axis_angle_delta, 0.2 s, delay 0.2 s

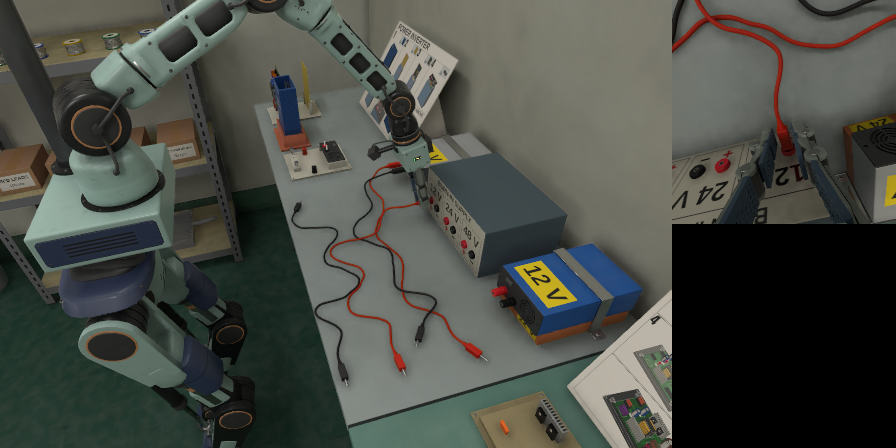R 668 70 61, 25 0 -97, 0 100 0, 22. Base. Camera 267 -780 731, 16 76 -63, 96 -25 -7

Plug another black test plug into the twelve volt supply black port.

position: -0.5 0.0 1.5
base: 0.0 0.0 0.0
